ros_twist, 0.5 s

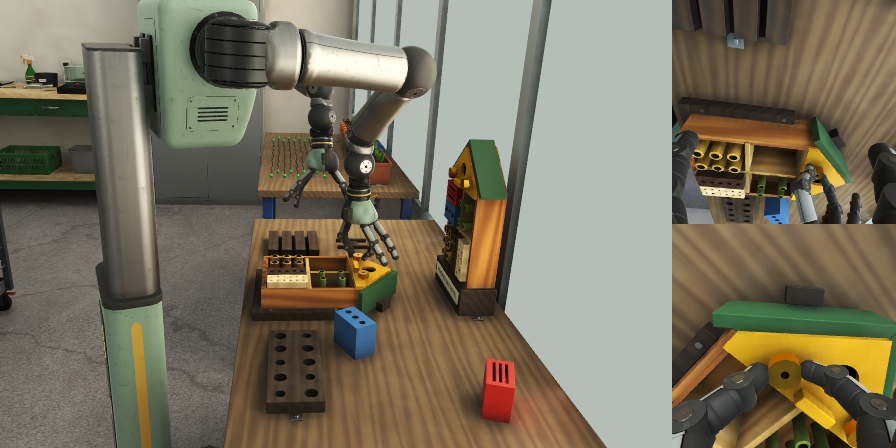R 445 -6 97, 2 -4 -100, 50 -87 5, 21, tips 0 -20 144, 23 96 135, 0 19 146, -23 92 138. L 427 183 181, -9 -30 -95, 96 -29 0, 126, tips 0 76 145, 23 -102 130, 0 -74 147, -23 -102 129. Base. Camera -209 -1212 659, 41 85 -33, 90 -43 4

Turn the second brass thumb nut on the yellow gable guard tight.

right_twist: {linear: {x: -0.001, y: -0.002, z: 0.000}, angular: {x: -0.01, y: -0.01, z: -2.19}}
right_gripper: {position: 0.006}
right_thumb: {thumb_x: 0.000, thumb_y: -0.007, thumb_z: 0.004}
right_index: {index_x: 0.000, index_y: -0.022, index_z: 0.012}
right_middle: {middle_x: 0.000, middle_y: 0.010, middle_z: 0.005}
right_ring: {ring_x: 0.000, ring_y: -0.010, ring_z: 0.005}
left_twist: {linear: {x: 0.000, y: 0.000, z: 0.000}, angular: {x: 0.00, y: 0.00, z: 0.00}}
left_gripper: {position: 0.126}
left_thumb: {thumb_x: 0.000, thumb_y: 0.000, thumb_z: 0.000}
left_index: {index_x: 0.000, index_y: 0.000, index_z: 0.000}
left_middle: {middle_x: 0.000, middle_y: 0.000, middle_z: 0.000}
left_ring: {ring_x: 0.000, ring_y: 0.000, ring_z: 0.000}
cmd_vel: {linear: {x: 0.000, y: 0.000}, angular: {z: 0.000}}
